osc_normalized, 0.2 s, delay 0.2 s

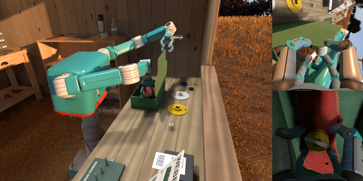R 427 85 840, 9 -1 -100, -60 79 -7, 65, tips 0 -39 123, 39 0 123, 0 39 123, -39 0 123. L 532 233 1122, -12 -85 -51, 65 -45 61, 40, tips 0 27 123, 27 0 123, 0 -27 123, -26 0 123. Base. Camera 540 -960 1401, -17 88 -45, 98 17 -5

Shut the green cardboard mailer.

[-0.002, 0.003, -0.004, -0.001, -0.017, 0.014, -0.06, 0.000, 0.000, 0.000, 0.000, 0.000, 0.000, 0.000, 0.000, 0.000, 0.000, 0.000, 0.000, -0.015, -0.068, -0.037, -0.014, -0.113, -0.043, 0.56, 0.000, -0.013, 0.000, -0.006, 0.000, 0.000, 0.000, 0.006, 0.000, 0.006, 0.000, 0.000, 0.000, 0.000, 0.000]
